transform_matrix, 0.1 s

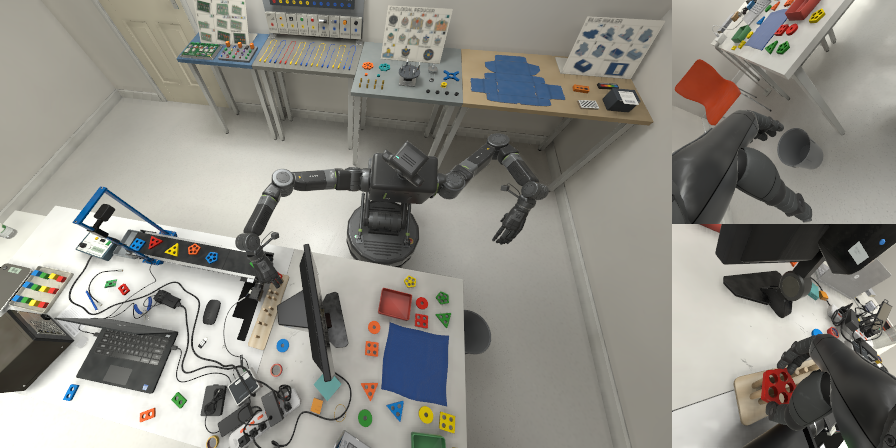R 577 -520 84, 0 0 -100, 78 63 0, 45, tips 15 17 124, 24 76 125, 7 77 125, -10 43 56, -22 42 51. L 247 471 73, 1 0 -100, -91 42 0, 96, tips 15 12 123, 21 -106 124, 4 -106 125, -13 -107 122, -28 -104 102. Base. Camera 859 -186 1163, -46 -8 -88, -11 99 -3
right matrix: -0.628 0.778 0.002 0.577 0.778 0.628 0.002 -0.520 0.001 0.003 -1.000 0.084; gripper: 0.045; thumb: 0.015 0.017 0.124; index: 0.024 0.076 0.125; middle: 0.007 0.077 0.125; ring: -0.010 0.043 0.056; little: -0.022 0.042 0.051
left matrix: -0.423 -0.906 0.005 0.247 -0.906 0.423 0.002 0.471 -0.004 -0.004 -1.000 0.073; gripper: 0.096; thumb: 0.015 0.012 0.123; index: 0.021 -0.106 0.124; middle: 0.004 -0.106 0.125; ring: -0.013 -0.107 0.122; little: -0.028 -0.104 0.102
base: 0.000 0.000 0.000

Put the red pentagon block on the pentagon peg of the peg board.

right matrix: -0.610 0.792 0.003 0.580 0.792 0.610 -0.001 -0.518 -0.003 0.002 -1.000 0.082; gripper: 0.029; thumb: 0.016 0.033 0.121; index: 0.023 0.069 0.124; middle: 0.007 0.068 0.123
left matrix: -0.423 -0.906 0.007 0.247 -0.906 0.423 0.001 0.471 -0.004 -0.006 -1.000 0.073
